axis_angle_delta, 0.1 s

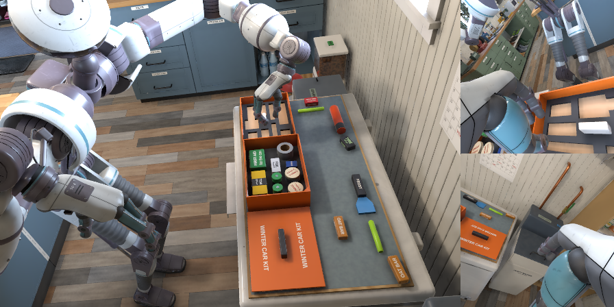R 426 -503 418, 0 -1 -100, 100 0 0, 119, tips 21 -14 152, 30 130 154, 6 130 155. L 619 234 117, 5 -13 -99, 75 66 -5, 28, tips 22 -34 153, 34 -82 155, 9 -82 155. Base. Camera 801 -865 1018, -22 69 -69, 97 19 -13

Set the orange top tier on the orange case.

right position: 0.0 0.0 0.0; thumb: 0.0 0.0 0.0; index: 0.0 0.0 0.0
left position: -1.0 2.3 -0.8; rotation: 0.04 0.03 -1.00 9.5; thumb: 0.0 0.0 0.0; index: -0.1 0.1 0.0; middle: 0.0 0.0 0.0
base: 0.0 0.0 0.0
